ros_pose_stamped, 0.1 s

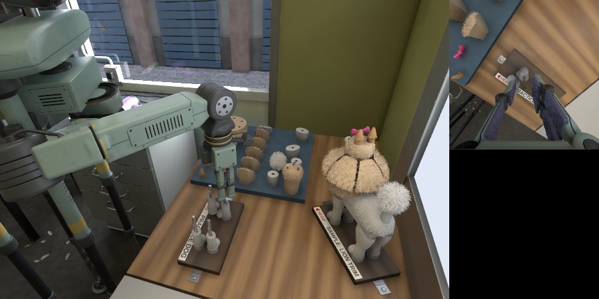R 548 -200 129, 0 -1 -100, 28 -96 1, 31. Base. Camera 538 -744 631, 3 82 -57, 99 -9 -7
pose: {position: {x: 0.5482, y: -0.2001, z: 0.1291}, orientation: {x: 0.990, y: 0.142, z: -0.003, w: 0.003}}
gripper: {position: 0.0310}
base: {forward: 0.0000, left: 0.0000, turn_left: 0.000}

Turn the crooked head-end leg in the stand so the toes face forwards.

pose: {position: {x: 0.5488, y: -0.1992, z: 0.0982}, orientation: {x: 0.990, y: 0.142, z: -0.001, w: 0.001}}
